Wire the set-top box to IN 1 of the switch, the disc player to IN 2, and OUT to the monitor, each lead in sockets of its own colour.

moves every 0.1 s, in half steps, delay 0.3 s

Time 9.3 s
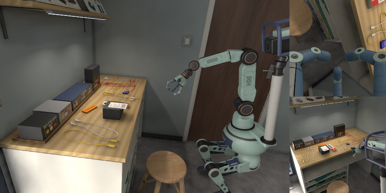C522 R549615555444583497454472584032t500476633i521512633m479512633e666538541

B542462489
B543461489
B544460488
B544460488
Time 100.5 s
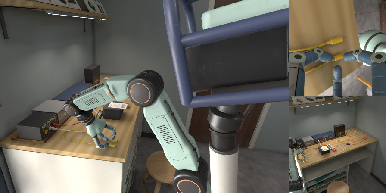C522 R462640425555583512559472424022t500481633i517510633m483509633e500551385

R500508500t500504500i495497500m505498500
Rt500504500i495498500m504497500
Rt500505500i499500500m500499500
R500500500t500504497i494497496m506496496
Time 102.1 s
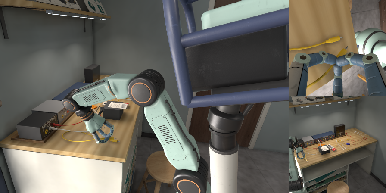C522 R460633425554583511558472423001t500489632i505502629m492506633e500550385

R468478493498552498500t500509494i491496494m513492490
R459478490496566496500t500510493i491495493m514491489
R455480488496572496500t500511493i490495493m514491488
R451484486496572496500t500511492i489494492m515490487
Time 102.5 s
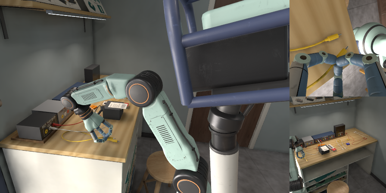C522 R457631423556583500541472413001t500490632i505502629m492506633e496553388

R451488486496574498500t500512491i488494491m516490486
R451492486496574498500i488493490m517489485
R451492486496574500500t500513490i487493489m517489484
R449494487496576500500m518488484
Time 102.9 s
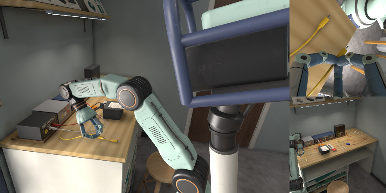C522 R446627420550581468489469406001t500490633i505502630m492506633e489561396

R453496492494574499500t500514489i486492488m518488483
R454500496496574502500
R454500502496574504500
R455500508496574504500
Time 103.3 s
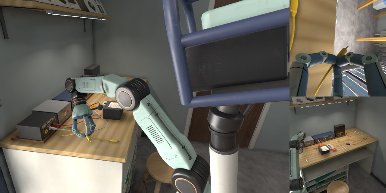C522 R433626416522579442436467431000t500490633i505502630m492506634e489563402

R453504512496576504500
R456506516498574504500
R456506522500574504500
R456508524500574504500
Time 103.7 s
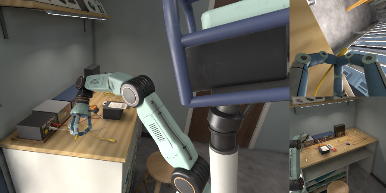C522 R424626417490577437412464470000t500490633i505502630m492506634e494559402

R456508524500574504500
R456508524499574506500
R456508522501574506500
R456508522504576504500
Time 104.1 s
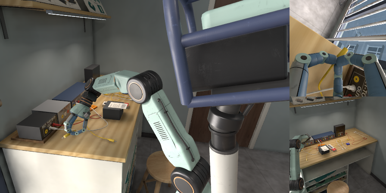C522 R413627423457575451410462521000t500490633i505502630m492506633e500553397

R456510522504574504500
R456514520504574504500
R461518515504572504500
R471522507506562505500
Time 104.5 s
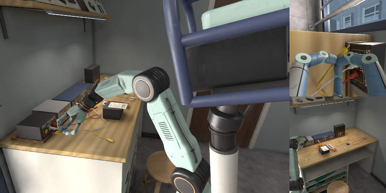C522 R402629429435573482436459565000t500490633i505502630m492506633e505549390

R484524501506546503500
R492516497504526502500
Rt500512491i488493490m516489485
R500500500t500510493i490495493m513491488
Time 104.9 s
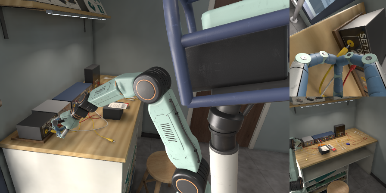C522 R395633432432572514472457586000t500490633i505502630m492506633e505548385

hold
R498500500500500498500
R494500499499504490500
R490498501497506484500
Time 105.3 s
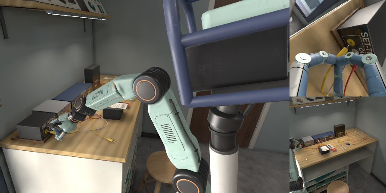C522 R395634432432571517476456587000t500490633i505502630m492506634e504548384

R492498501497506488500
hold
R500500500
hold
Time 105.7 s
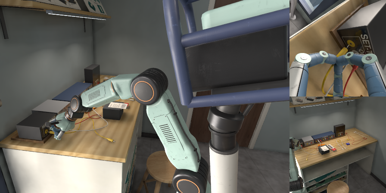C522 R393634432439577518476460588000t500490633i505502630m492506634e502549385

hold
R500500502502500500500
hold
R496500502
R490500501500500502500
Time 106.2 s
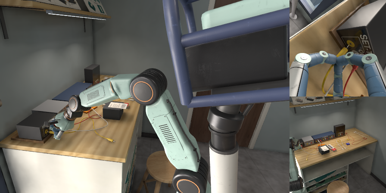C522 R393634432439577519476459588000t500490633i505502630m492506634e502549385

R488502501
R488500501
hold
Rt500512491i489494491m515490486
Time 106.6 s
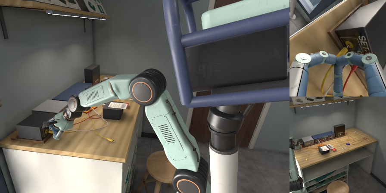C522 R392634432438577519476459588000t500490633i505502630m492506634e501550385

Rt500513491i487493490m517489485
Rt500514489i486492488m518488483
hold
hold
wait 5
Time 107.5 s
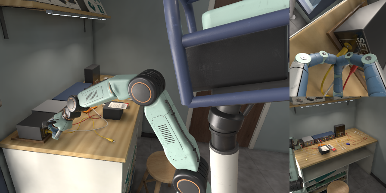C522 R391634432439577519476459588000t500490633i504502630m492505634e501550386

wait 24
R482500500500504498500
R470500501500506496500
R476500502
hold
R498500502500500500500
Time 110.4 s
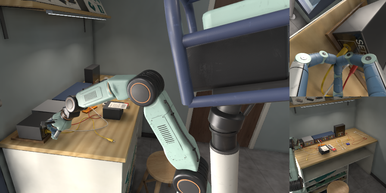C522 R388634432441578520477459589000t500490633i504502630m492505634e499551386

R506500501
R508502499
Rt500513490i487493489m517489484
Rt500515489i486492487m518488482
